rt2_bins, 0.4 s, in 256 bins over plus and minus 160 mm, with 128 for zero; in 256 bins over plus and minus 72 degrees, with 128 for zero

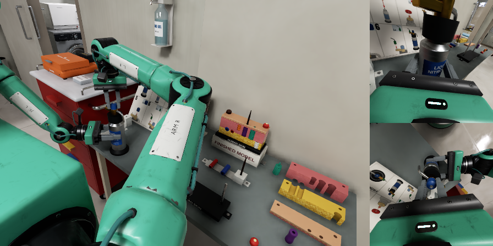R 534 218 226, 0 0 -100, -70 72 0, 25. L 538 216 96, 66 -75 -8, -75 -66 1, 60. Base. Camera 49 -330 591, 76 37 -53, 47 -88 7

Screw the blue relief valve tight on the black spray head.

0 128 128 127 128 128 50 255 128 128 128 128 128 128 137 128 128 128
